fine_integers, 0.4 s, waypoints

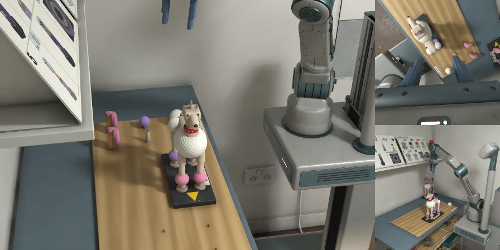R 495 135 507, 12 2 -99, 89 -45 10, 55. Camera 680 1471 1037, -13 -84 -53, -99 15 0
49470,13546,50703,26326,16187,1735,5511

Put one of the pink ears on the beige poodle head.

54567,1778,42109,28653,10923,3108,5510
